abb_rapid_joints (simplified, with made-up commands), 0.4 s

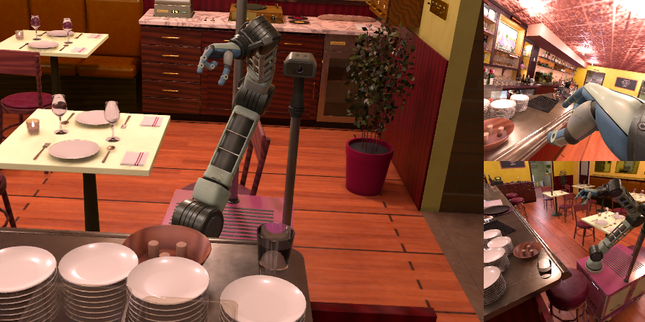R joints 30 -40 26 91 -27 65 69, 518 -9 324, 68 -19 -71, 29 -81 50, 33, tips 13 8 105, 13 70 106, 5 37 62, -9 34 55, -18 33 50. Camera 1967 168 727, -92 -6 -40, -8 100 5
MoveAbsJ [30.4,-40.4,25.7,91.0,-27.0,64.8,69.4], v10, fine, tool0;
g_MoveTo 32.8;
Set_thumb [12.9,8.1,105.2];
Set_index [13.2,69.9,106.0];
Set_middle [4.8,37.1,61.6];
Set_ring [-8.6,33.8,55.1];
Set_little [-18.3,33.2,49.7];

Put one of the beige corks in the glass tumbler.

MoveAbsJ [25.3,-32.9,26.8,93.2,-29.6,53.2,60.8], v300, fine, tool0;
g_MoveTo 35.8;
Set_thumb [12.2,5.7,104.8];
Set_index [12.5,73.1,105.5];
Set_middle [4.8,36.8,62.9];
Set_ring [-8.6,33.8,55.4];
Set_little [-18.1,33.2,50.3];
